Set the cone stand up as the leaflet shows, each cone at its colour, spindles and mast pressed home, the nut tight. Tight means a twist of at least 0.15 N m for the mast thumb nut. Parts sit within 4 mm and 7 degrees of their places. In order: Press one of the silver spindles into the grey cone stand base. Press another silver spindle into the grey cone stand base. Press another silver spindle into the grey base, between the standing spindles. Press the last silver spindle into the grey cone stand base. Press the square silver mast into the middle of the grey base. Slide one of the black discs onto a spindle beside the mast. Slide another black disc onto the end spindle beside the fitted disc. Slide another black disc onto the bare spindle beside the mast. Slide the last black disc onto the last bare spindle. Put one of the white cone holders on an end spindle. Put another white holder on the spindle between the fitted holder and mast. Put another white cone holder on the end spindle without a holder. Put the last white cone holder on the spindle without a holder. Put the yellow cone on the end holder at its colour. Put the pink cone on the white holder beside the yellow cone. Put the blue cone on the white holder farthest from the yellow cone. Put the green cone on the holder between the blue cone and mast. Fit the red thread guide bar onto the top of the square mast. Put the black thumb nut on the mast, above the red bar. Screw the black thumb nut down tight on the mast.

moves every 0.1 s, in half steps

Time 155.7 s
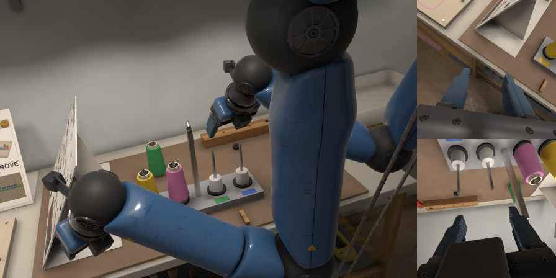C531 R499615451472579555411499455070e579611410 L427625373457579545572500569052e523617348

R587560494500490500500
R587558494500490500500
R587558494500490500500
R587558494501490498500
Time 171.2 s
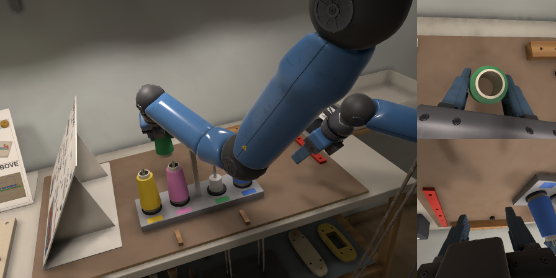C531 R550648466461579548422500437060e649615417 L451637495492579561599501511049e508603400

L585430481
L581430473501500498500
L576432464501498498500
L572434453
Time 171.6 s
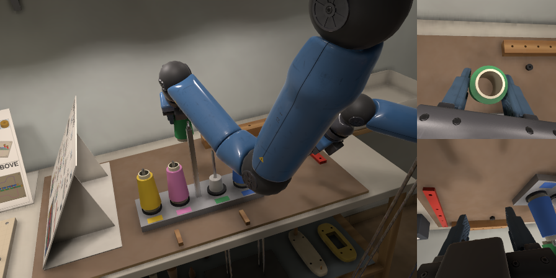C531 R550648466461579548422500437060e650615417 L468622490492578562599500512049e517608395

L569444438498500499500
L563460425
L557478415
L548494410498498499500
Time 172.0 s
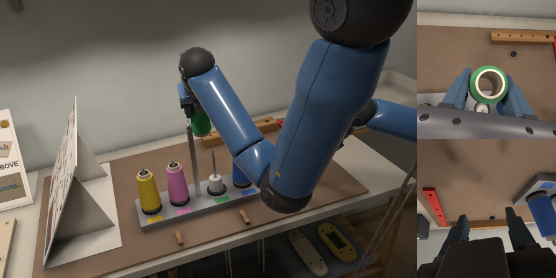C531 R550648466461579548422500437060e649615417 L482613474492579561599500513049e525613385

L532512423
L520526444
L510520472
L504508493500500500500
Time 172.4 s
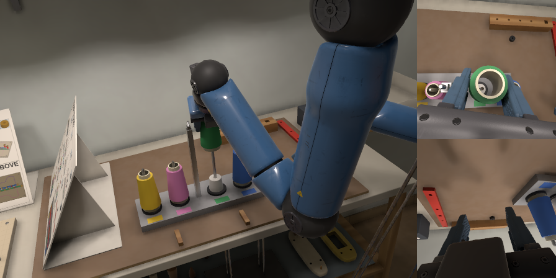C531 R550648465461579548422500437060e650615417 L487616461492579561599500513049e532616374

hold
L500500500
hold
L501504498
